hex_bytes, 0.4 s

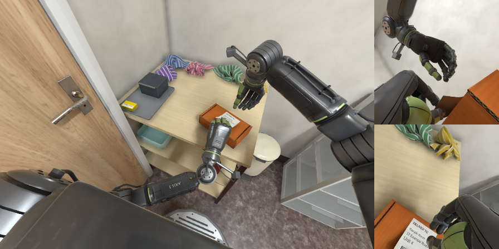R 199 397 418, -29 94 -14, 67 31 68, 10, tips 15 35 124, 21 59 125, 4 59 125, -13 59 122, -27 62 109. L 147 457 376, 20 32 93, -29 92 -26, 0, tips 15 -41 124, 17 -53 125, 6 -44 66, -10 -42 59, -21 -41 53. Base. Camera 1336, 0 78 62, 100 0 0

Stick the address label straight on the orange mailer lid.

800800800800800800E548008008008008008008008008008008008008008008007A58268507DD7757CEFE5800800800800800800800800800800800800800800800800800800
